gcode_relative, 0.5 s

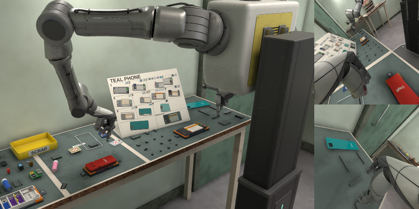R 405 -384 57, 0 0 -100, 42 -91 0, 48, tips 11 6 134, 16 95 135, 7 47 80, -11 43 71. L 468 301 97, 0 -1 -100, 3 100 -1, 0, tips 22 -48 87, 19 -51 134, 7 -47 80, -11 -44 71. Base. Camera -518 901 697, 69 -62 -37, -66 -75 2

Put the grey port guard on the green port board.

T1 G91 G1 X2.4 Y-85.1 Z2.2 A-0.4 B-0.1 C-20.0 S48.3
T2 G91 G1 X0.0 Y-0.3 Z0.1
